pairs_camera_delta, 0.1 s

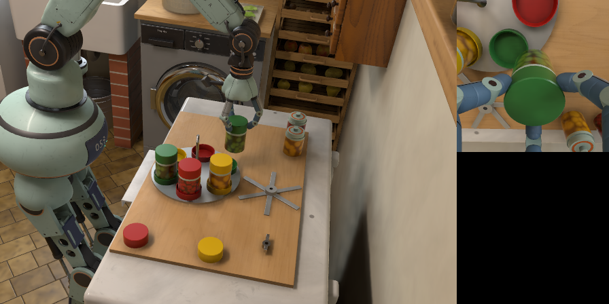R 23 -80 1366, -7 80 59, 62 -43 65, 51, tips 0 -32 145, 29 17 145, -30 18 145. Base. Camera 885, 8 -81 -59

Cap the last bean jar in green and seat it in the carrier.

position x=-19 y=+13 z=-29 rotation rx=-0.4 ry=+2.5 rz=+2.4 grip=-15 thumb thumb_x=+0 thumb_y=+34 thumb_z=-17 index index_x=-42 index_y=-25 index_z=-28 middle middle_x=+42 middle_y=-25 middle_z=-29 | base forward=+0 left=+0 turn_left=+0.0
